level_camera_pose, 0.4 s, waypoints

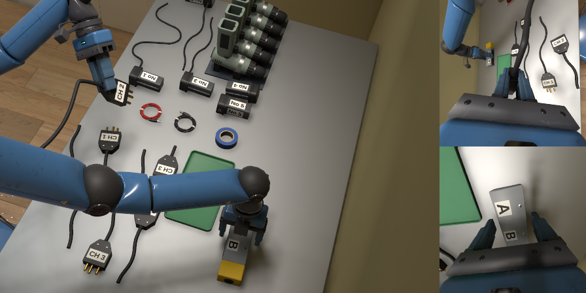R 148 1233 652, 0 100 0, 97 0 -25, 76. L -185 1019 914, 33 68 -66, -66 66 36, 19. Camera 1273, 6 80 59, 100 -8 0
R537808413500600500597500475076 L454755479533568434434566536019

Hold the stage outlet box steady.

R537808413500600500597500475024 L454755479533568434434566535000
